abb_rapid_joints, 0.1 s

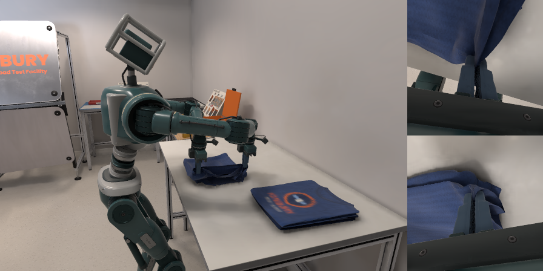R joints 82 27 -95 79 -90 73 58, 526 -95 80, 1 15 -99, -10 -98 -15, 3. L joints 80 -4 -99 101 -99 92 101, 287 -72 79, 0 15 -99, -10 -98 -15, 4. Torso joints 423. Base. Camera -105 -1127 581, 36 89 -28, 93 -37 -1
T_ROB_R: MoveAbsJ [82.2,26.8,-95.0,79.4,-90.3,73.4,57.8], vmax, fine, tool0;
T_ROB_R: g_MoveTo 3.5;
T_ROB_L: MoveAbsJ [80.0,-4.0,-99.0,100.8,-98.8,92.2,100.6], vmax, fine, tool0;
T_ROB_L: g_MoveTo 4.4;
Set_torso [422.9];
Set_base [0.0,0.0,0.0];

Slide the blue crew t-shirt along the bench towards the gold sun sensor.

T_ROB_R: MoveAbsJ [82.7,26.2,-94.8,79.3,-90.1,73.9,58.2], vmax, fine, tool0;
T_ROB_R: g_MoveTo 0.1;
T_ROB_L: MoveAbsJ [80.5,-3.0,-98.6,102.2,-98.5,92.4,100.9], vmax, fine, tool0;
T_ROB_L: g_MoveTo 0.0;
